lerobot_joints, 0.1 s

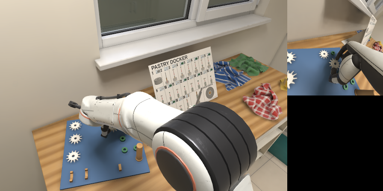R joints -19 31 96 -63 50 90, 725 116 50, 8 7 -99, 68 -74 0, 24, tips 23 36 155, 24 97 156, 9 64 89, -15 60 80, -31 60 72. Torso joints 453. Base. Camera 165 193 725, 71 -28 -65, -33 -94 4
{"j1.pos": -18.5, "j2.pos": 31.3, "j3.pos": 95.9, "j4.pos": -62.7, "j5.pos": 49.6, "j6.pos": 89.8, "grip.pos": 17, "thumb_x.pos": 23.4, "thumb_y.pos": 35.7, "thumb_z.pos": 155.2, "index_x.pos": 23.8, "index_y.pos": 97.2, "index_z.pos": 156.3, "middle_x.pos": 8.9, "middle_y.pos": 63.9, "middle_z.pos": 89.2, "ring_x.pos": -14.5, "ring_y.pos": 59.9, "ring_z.pos": 79.6, "little_x.pos": -31.4, "little_y.pos": 59.5, "little_z.pos": 72.5, "t1.pos": 453.2, "forward.pos": 0.0, "left.pos": 0.0, "turn_left.pos": 0.0}

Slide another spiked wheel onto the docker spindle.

{"j1.pos": -16.0, "j2.pos": 26.5, "j3.pos": 97.7, "j4.pos": -60.9, "j5.pos": 51.6, "j6.pos": 85.4, "grip.pos": 6, "thumb_x.pos": 24.3, "thumb_y.pos": 39.7, "thumb_z.pos": 154.1, "index_x.pos": 24.7, "index_y.pos": 94.2, "index_z.pos": 155.2, "middle_x.pos": 8.9, "middle_y.pos": 62.8, "middle_z.pos": 92.2, "ring_x.pos": -14.5, "ring_y.pos": 59.9, "ring_z.pos": 82.6, "little_x.pos": -30.2, "little_y.pos": 59.0, "little_z.pos": 73.8, "t1.pos": 453.3, "forward.pos": -0.2, "left.pos": -0.2, "turn_left.pos": 0.0}
